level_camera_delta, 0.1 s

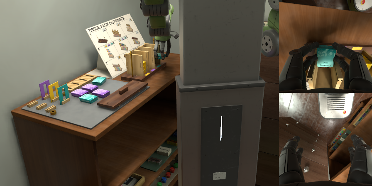R 370 523 1437, 0 100 0, -100 0 -2, 126, tips 18 -74 147, 18 74 147, -18 74 147, -18 -74 147. L 87 582 1790, -9 100 4, -47 -1 -88, 32, tips 18 24 147, 18 -24 147, -18 -26 147, -18 26 147. Base. Camera 672, -3 41 91, 100 7 0

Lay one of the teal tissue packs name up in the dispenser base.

R500500500 L499536501501500500499t500500500i500500500m500502500r500498499 B500500500
